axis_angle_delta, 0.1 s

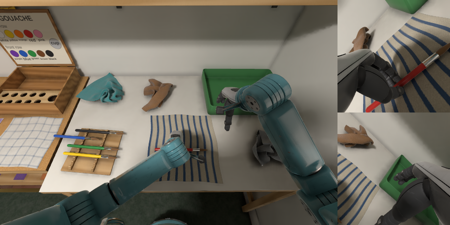R 467 -189 211, 0 0 -100, 100 0 0, 96, tips 15 -12 123, 21 106 124, 4 106 125. L 425 -34 20, 0 0 -100, -100 0 0, 7, tips 15 -36 124, 22 -57 125, 4 -58 125. Base. Head 0 52. Camera 120 0 651, 62 0 -78, 0 -100 0

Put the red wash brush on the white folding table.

left position: 0.0 0.0 -0.3; rotation: -0.43 -0.11 -0.90 0.2; gripper: 0.0; thumb: 0.1 -1.4 -0.5; index: -0.1 0.9 -0.4; middle: 0.0 0.6 -0.3
base: 0.0 0.0 0.0
